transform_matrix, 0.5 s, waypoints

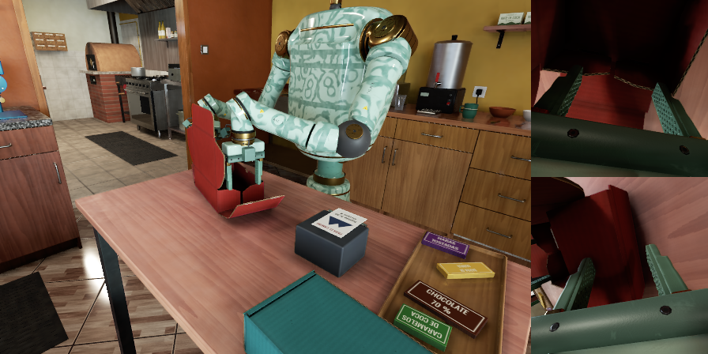R 439 -144 84, 22 59 -77, -2 -79 -61, 59. L 437 116 82, -1 1 -100, -100 3 1, 80. Base. Camera 788 832 414, -47 -80 -37, -86 50 2
right matrix: 0.975 -0.022 0.223 0.439 -0.153 -0.791 0.592 -0.144 0.164 -0.611 -0.774 0.084; gripper: 0.059
left matrix: -0.032 -0.999 -0.006 0.437 -0.999 0.032 0.010 0.116 -0.009 0.006 -1.000 0.082; gripper: 0.080
base: 0.000 0.000 0.000

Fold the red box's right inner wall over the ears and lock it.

right matrix: 0.975 -0.025 0.221 0.440 -0.129 -0.875 0.466 -0.102 0.182 -0.483 -0.857 0.075; gripper: 0.055
left matrix: -0.030 -1.000 -0.005 0.437 -0.999 0.030 0.015 0.117 -0.015 0.005 -1.000 0.073
